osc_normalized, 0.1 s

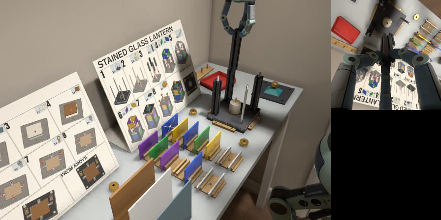R 350 -50 1095, 1 0 -100, 17 99 1, 17, tips 0 -13 145, 16 8 146, -17 9 146. Base. Camera 158 774 1396, 39 -71 -58, -89 -46 -3

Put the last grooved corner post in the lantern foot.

[-0.095, 0.084, 0.019, 0.000, 0.000, 0.000, 0.96, 0.000, 0.000, 0.000, 0.000, 0.000, 0.000, 0.000, 0.000, 0.000, 0.000, 0.000, 0.000]
